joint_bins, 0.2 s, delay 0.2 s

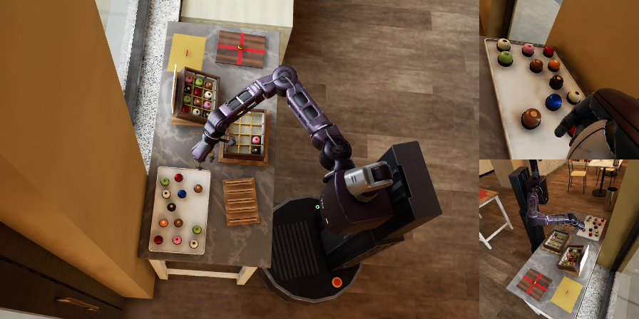R joints 86 76 -96 102 104 -44 -5, 475 -281 907, -12 22 -97, 90 45 -1, 21, tips 12 16 104, 13 63 105, 5 36 62, -8 34 55, -18 33 50. Torso joints 626. Base. Camera 610 319 2683, -14 -32 -94, -98 20 8

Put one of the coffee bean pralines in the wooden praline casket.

125 98 133 93 130 126 131 67 128 128 128 128 128 128 128 128 128 128 128 128 128 128 128 128 128 128 128
